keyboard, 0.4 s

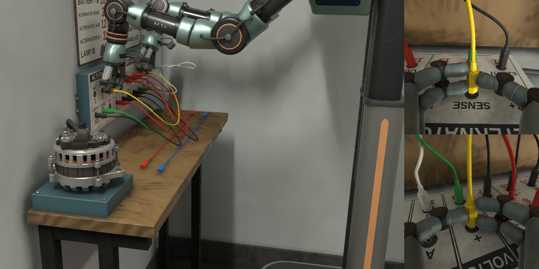R -195 310 1690, -22 93 -29, -19 -34 -92, 6, tips 0 -12 128, 12 12 130, -12 11 130. L -258 311 1389, -15 99 3, -23 -1 -97, 6, tips 0 13 128, 12 -11 130, -12 -10 130. Base. Camera 501, 0 30 95, 100 -1 0

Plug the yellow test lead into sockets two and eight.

R> a13 w3 x6 L> a13 r1 w3 x6
